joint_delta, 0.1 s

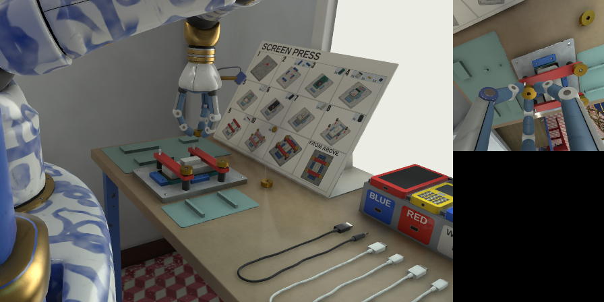R joints -84 -70 -101 100 -72 77 -146, 376 -360 89, -1 -1 -100, -83 56 0, 20, tips 0 -17 146, 16 9 146, -16 9 146. Torso joints 527. Base. Camera -441 -117 359, 88 -33 -35, -33 -94 6

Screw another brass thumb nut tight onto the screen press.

R486488491502486492475485t500507497i491495496m510494495
